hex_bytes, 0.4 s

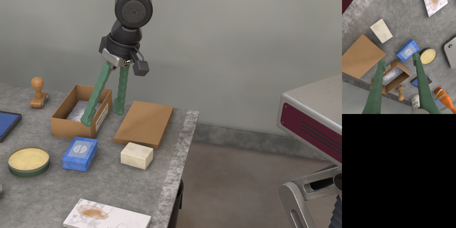R -119 587 947, -24 97 0, -63 -16 -76, 82. Camera 689, 3 52 85, 100 -5 0

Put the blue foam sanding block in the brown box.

77B97D85488B9794B30BC
